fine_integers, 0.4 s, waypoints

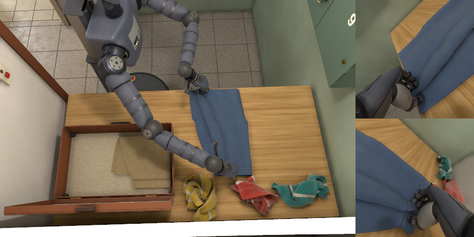R 637 -540 26, -13 -2 -99, 98 15 -13, 28, tips 15 26 124, 21 71 125, 3 69 125, -12 67 122, -28 69 110. L 459 -134 24, -14 -2 -99, -98 -13 14, 26, tips 15 -26 124, 21 -67 125, 4 -67 125, -13 -67 122, -27 -69 109. Base. Camera 471 -814 1402, -7 35 -94, 99 14 -2
63749,-53981,2562,-19810,-23165,1544,2844,1520,2634,12408,2113,7101,12453,329,6856,12489,-1231,6708,12194,-2762,6851,10964,45916,-13384,2449,22819,-20028,-1392,2579,1476,-2649,12429,2080,-6735,12504,397,-6721,12492,-1268,-6665,12175,-2739,-6905,10874,0,0,0

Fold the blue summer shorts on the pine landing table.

62818,-54166,2464,-19805,-23165,1542,2572,1522,2657,12405,2104,6640,12546,429,6956,12589,-1228,6716,12191,-2758,6872,10965,44937,-13569,2351,22848,-20026,-1368,2494,1468,-2685,12430,2056,-6588,12515,397,-6723,12593,-1229,-6729,12142,-2733,-6917,10870,-9,0,1
